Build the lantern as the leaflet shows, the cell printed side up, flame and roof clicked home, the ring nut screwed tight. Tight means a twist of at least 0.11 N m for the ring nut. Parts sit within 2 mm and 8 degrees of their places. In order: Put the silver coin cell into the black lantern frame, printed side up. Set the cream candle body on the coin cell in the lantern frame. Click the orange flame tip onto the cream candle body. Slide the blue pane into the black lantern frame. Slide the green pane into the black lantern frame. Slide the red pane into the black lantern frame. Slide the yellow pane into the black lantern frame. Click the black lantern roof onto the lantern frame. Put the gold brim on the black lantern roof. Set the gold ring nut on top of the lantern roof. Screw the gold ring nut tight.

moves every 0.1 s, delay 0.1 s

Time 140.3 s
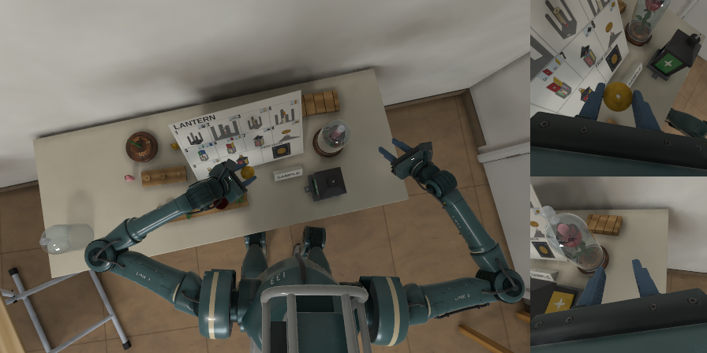C583 R601747305459564565584500554042e658709202 L493739283555575536556499417043e397708225

L545499497500519499500
L544500496500519499500
L544500496500519500500
L544500497500519500500
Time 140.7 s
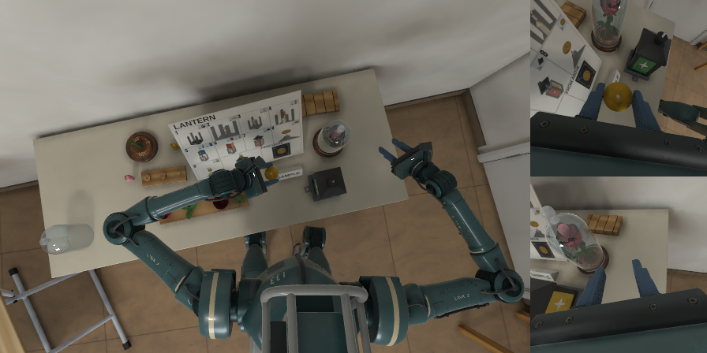C583 R601747305459564565584500554042e658709202 L512739281564575519530499405043e407711242

L544499497500519500500e535502533
L543500497500518499500e538501530
L543500497501518500500
L542501497501518500500
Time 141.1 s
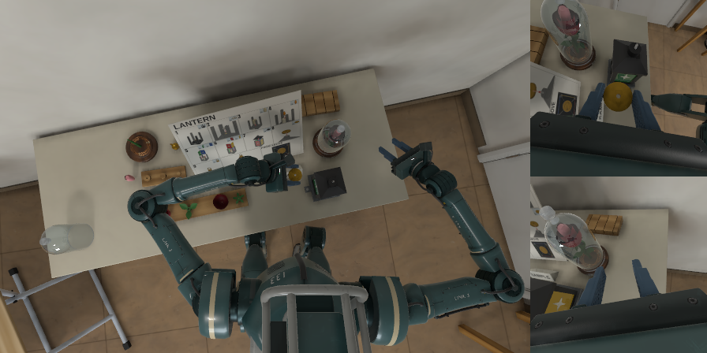C583 R601746305459564565584500554042e658709202 L531739279566575501502499400043e423712256

L538501497500516499500
L532502497500514499500
L526504497500511500500
L522506498500508500500
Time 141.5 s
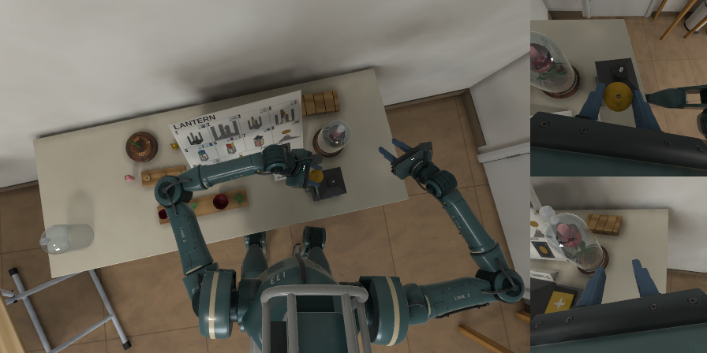C583 R601747305459564565584500554042e658709202 L546740278565575486480499402043e440714265

L515508498
L508509498
L503506499
hold
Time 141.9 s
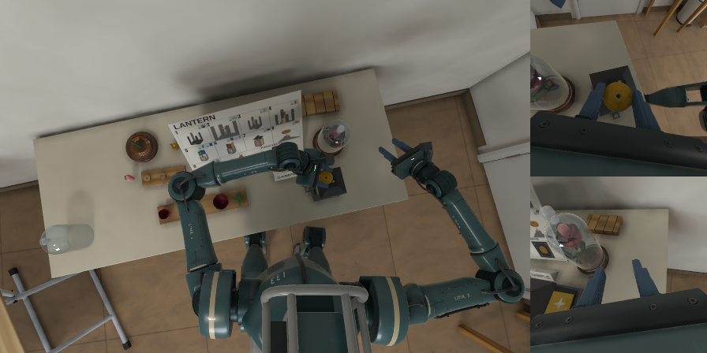C583 R601747305459564565584500554042e658709202 L554743277563575480471499404043e447716267

hold
hold
L505500498501501500500
L511501496501502501500
L516502495501502501500
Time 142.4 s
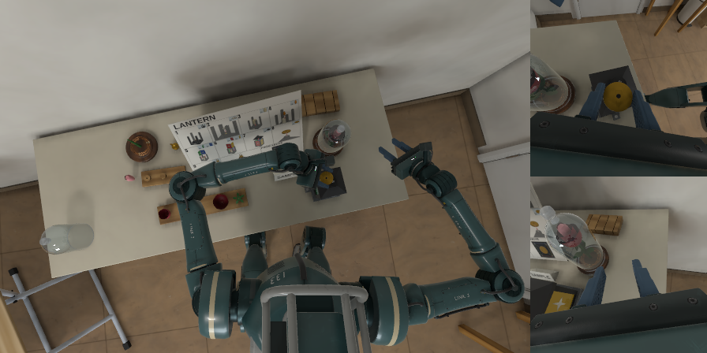C583 R601747305459564565584500554042e658709202 L555744276563575480470499404043e448716267

L516503495501502501500
L510505497
L504506499
hold
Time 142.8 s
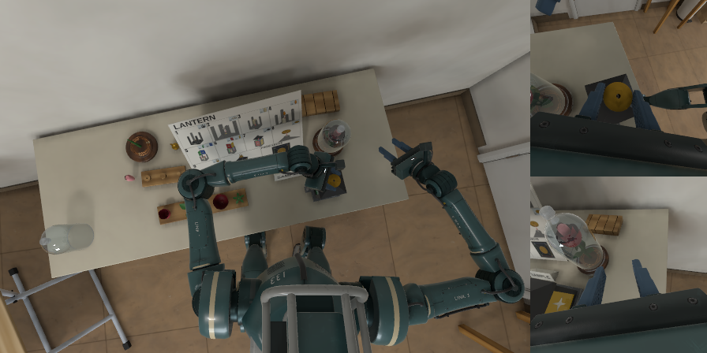C583 R601747305459564565584500554042e658709202 L561745274561576479468500405043e454716269

L500502500
hold
hold
L500502499
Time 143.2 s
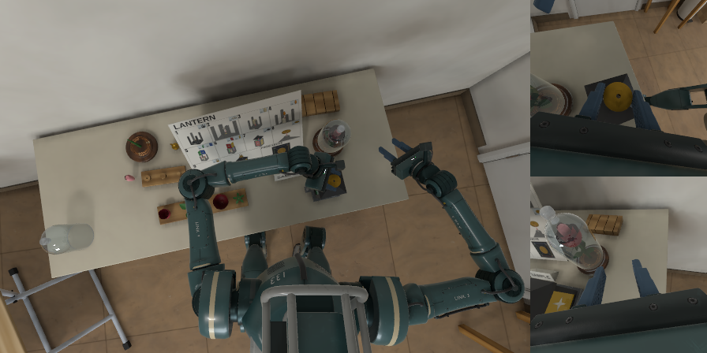C583 R601747305459564565584500554042e658709202 L561746274562576479468500405043e454717269

L500505499500501501500
L500508499
L500508500
L500507500
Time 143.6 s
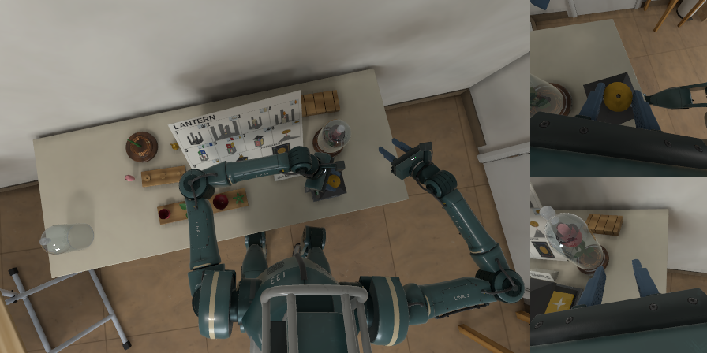C583 R601747305459564565584500554042e658709202 L561748274561577479467500406043e454717269

L500505500
hold
hold
hold
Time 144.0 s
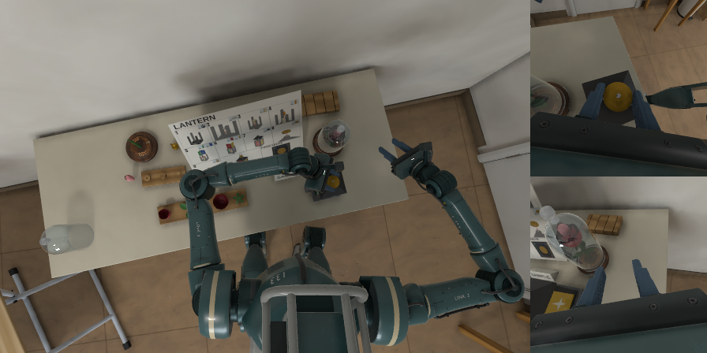C583 R601747305459564565584500554042e658709202 L561751274561577479467500406043e454718268

L500500500500500500511
hold
hold
hold
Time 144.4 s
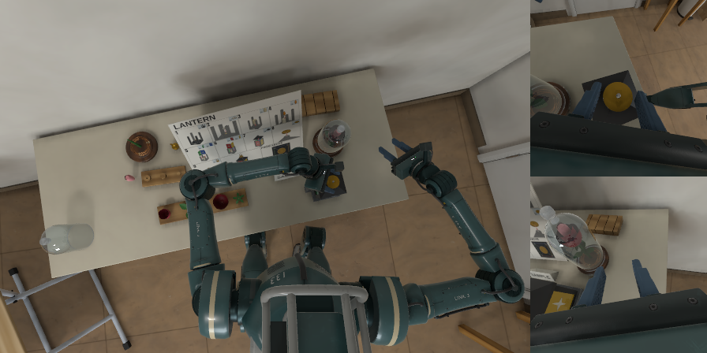C583 R601747305459564565584500554042e658709202 L561751274561577479467500406054e454718268

L498496501
L493490503
L489481504
L486473504
L488463504
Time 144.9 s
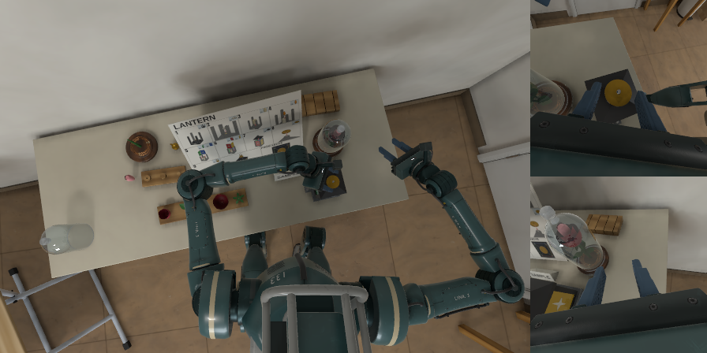C583 R601747305459564565584500554042e658709202 L559748275561577479467500406054e452717268

L493454503
L493452503500499500500
L487457503500499501500
L474466506500497502495
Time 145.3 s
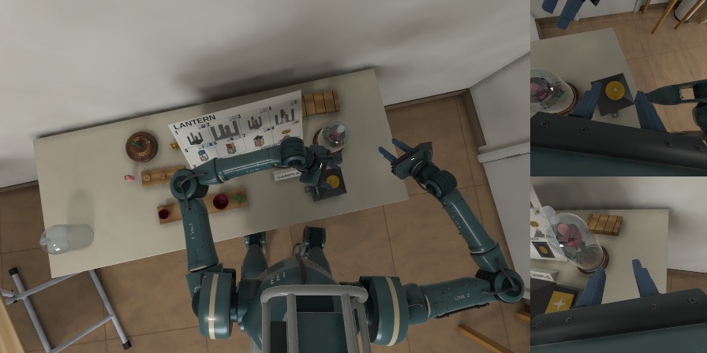C583 R601747305459564565584500554042e658709202 L555728276561576479468500405054e450708269

L460476510500496502500e472485491
L450486513500495503495
L445494513500494503500
L445499513500494503497
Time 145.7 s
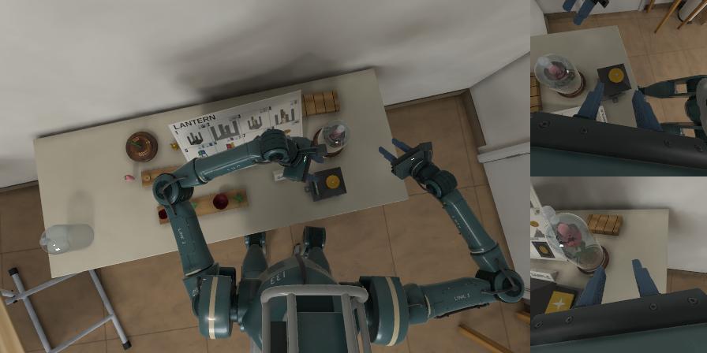C583 R601747305459564565584500554042e658709202 L539717280560578483473499404045e439701265

L445501514500494503500
L445502514500494504500
L444502514500494504500
L445501513500495504500
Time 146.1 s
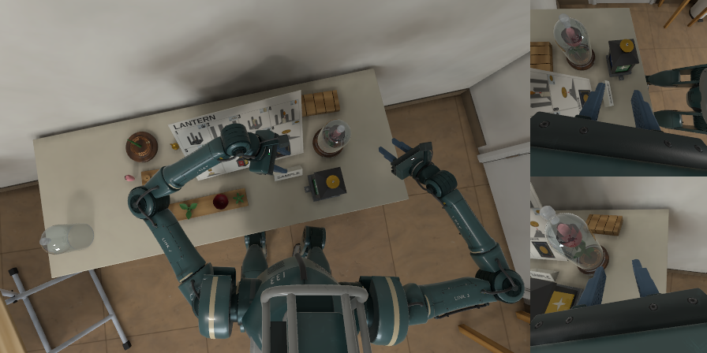C583 R601747305459564565584500554042e658709202 L515717287558581488482498402042e423703257

L445501514500495504500
L445501514500494504500e477498478
L444500514500494503500e479498478
L444500514500494503500e483498481
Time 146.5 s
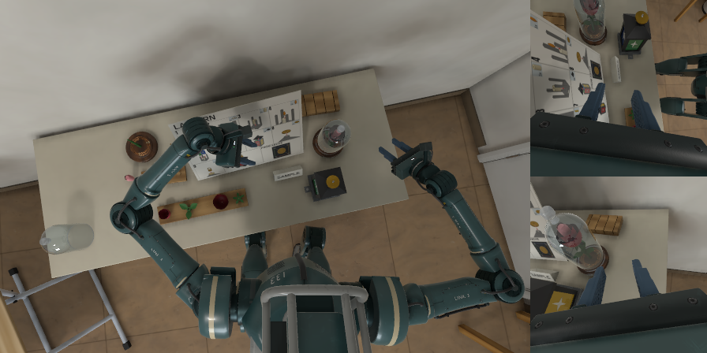C583 R601747305459564565584500554042e658709202 L495717292555583492489498401042e412703248

L444501514500494504500e486499483
L445501514501494504500e487498483
L445501514501494504500
L444500514500494504500
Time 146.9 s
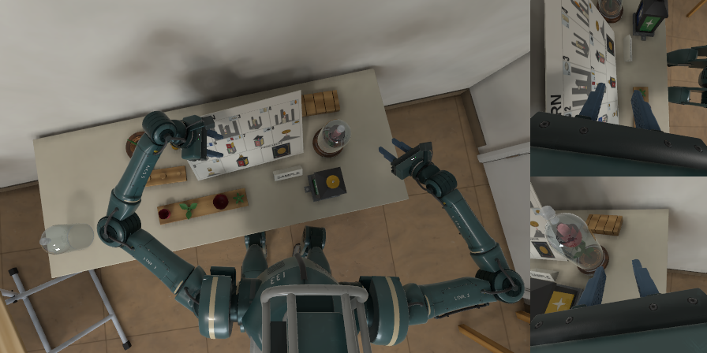C583 R601747305459564565584500554042e658709202 L471717298551586497498498400042e406702240

L444501514500494504500
L444501514501494504500
L444500515501494504500
L444503515500494504500
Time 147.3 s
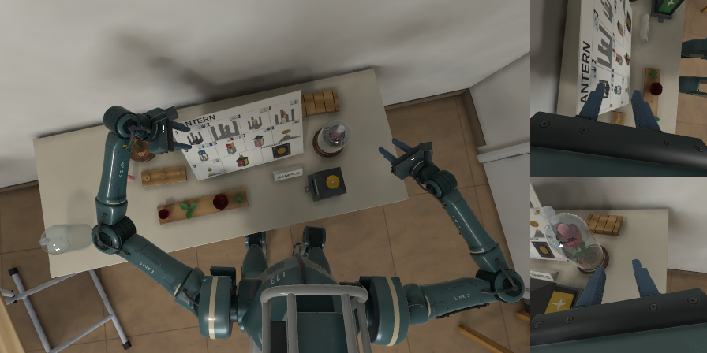C583 R601747305459564565584500554042e658709202 L444718305547588503508498400042e403702236

L445509514500494504500
L450518513501494504500
L457530511501495503500
L468542509500497502500
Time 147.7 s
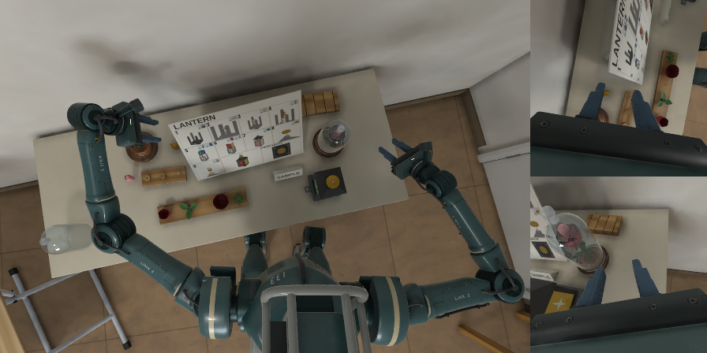C583 R601747305459564565584500554042e658709202 L421721311542590507517499401042e404701237

L481551506500498502500
L491555503
L497556500
L499555500
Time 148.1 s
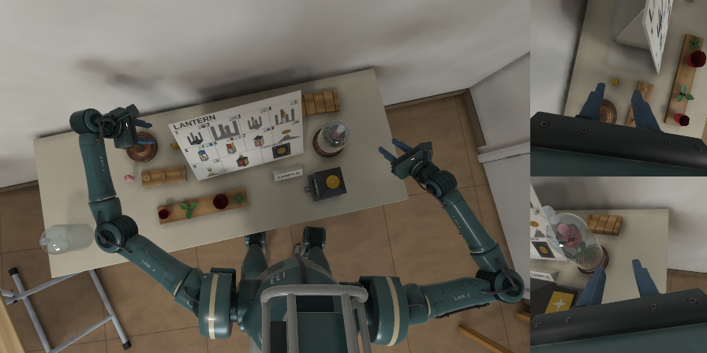C583 R601747305459564565584500554042e658709202 L412742313540591508520500402042e403707236

L500554500e498514495
L501548500
L501540500
L502531500
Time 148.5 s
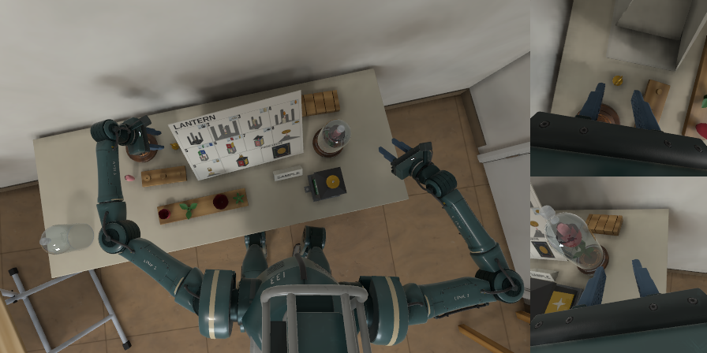C583 R601747305459564564584500554042e658709202 L412764313540591508520500402042e402714234

L502521501
L502512501
hold
hold
